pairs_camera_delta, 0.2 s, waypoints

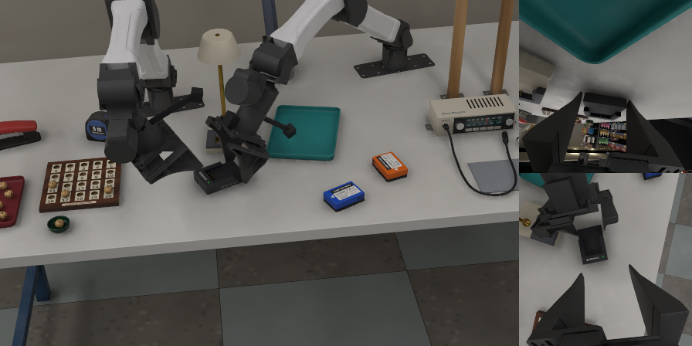R -139 -35 1736, 47 58 67, 47 48 -74, 75. L -45 -8 1855, -48 83 27, 46 51 -73, 75. Camera 1105, -5 -80 -59

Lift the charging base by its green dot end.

R: position x=+2 y=+3 z=+8 rotation rx=+1.6 ry=+0.3 rz=+0.0 | L: position x=+0 y=-2 z=-1 rotation rx=+0.1 ry=+0.0 rz=+0.0 grip=+1
